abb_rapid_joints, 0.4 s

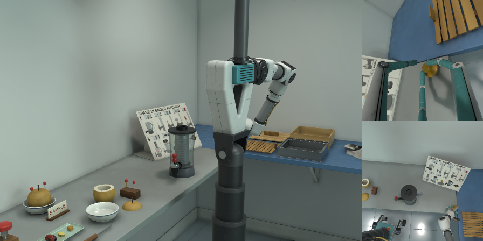R joints 7 89 -69 89 -32 -34 -30, 435 -730 47, 64 -48 -60, -48 36 -80, 29, tips 0 -23 197, 17 9 196, -18 10 197. Torso joints 466. Base. Camera -772 1390 716, 58 -79 -21, -81 -59 0
MoveAbsJ [6.6,88.5,-69.2,88.5,-31.5,-34.5,-29.9], vmax, fine, tool0;
g_MoveTo 29.2;
Set_thumb [0.0,-23.2,197.1];
Set_index [17.1,9.0,196.2];
Set_middle [-18.0,9.6,196.6];
Set_torso [465.7];
Set_base [0.0,0.0,0.0];

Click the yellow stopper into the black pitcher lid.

MoveAbsJ [6.6,88.1,-69.2,88.1,-31.7,-34.5,-29.9], vmax, fine, tool0;
g_MoveTo 48.9;
Set_thumb [0.0,-30.2,199.1];
Set_index [27.5,16.2,199.8];
Set_middle [-27.0,15.6,199.6];
